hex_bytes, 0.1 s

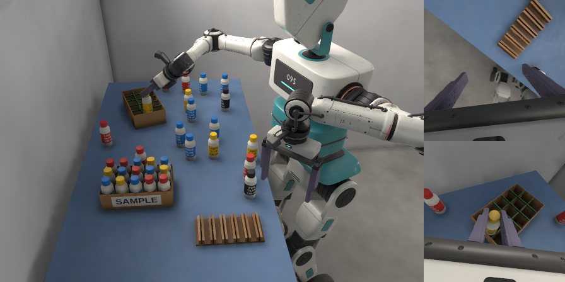R -277 761 1370, -67 67 32, 44 0 90, 26. L 205 706 746, 0 100 0, -78 0 63, 128. Base. Camera 919, 0 60 80, 100 0 0

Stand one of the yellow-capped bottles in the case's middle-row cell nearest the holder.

78E80085E800800800FFB800800800800800800000800800800
